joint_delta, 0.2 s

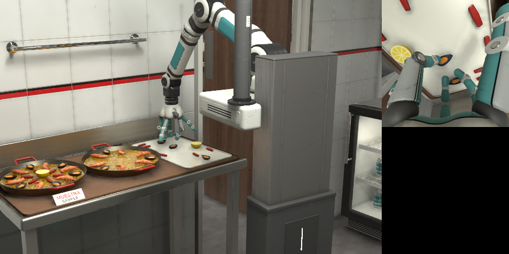R joints -9 56 89 0 35 -12, 631 88 67, 0 0 -100, 94 35 0, 41, tips 0 -29 147, 112 -36 130, 17 23 147, -17 23 147, -112 -36 130. Torso joints 889. Base. Camera -1373 1090 705, 85 -46 -26, -48 -88 0

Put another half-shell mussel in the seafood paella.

R500514492499495511500t500500500i500500500m500500500r500500500l500500500 B500500500
